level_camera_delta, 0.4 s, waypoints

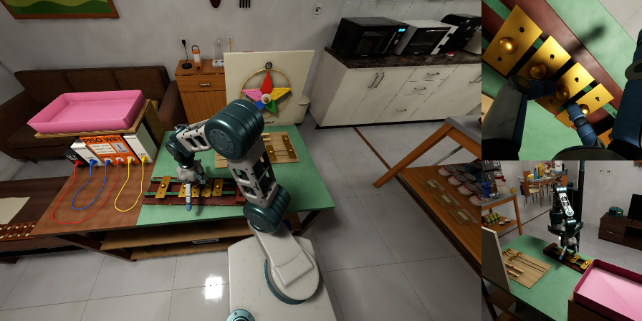R -213 647 399, -3 100 4, -100 -3 1, 29, tips 0 -24 157, 124 0 138, 0 24 157, -124 0 138. Base. Camera 726, 0 77 64, 100 0 0

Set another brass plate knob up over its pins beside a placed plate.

R634486586501496499501t500500500i500500500m500500500r500500499 B500500500
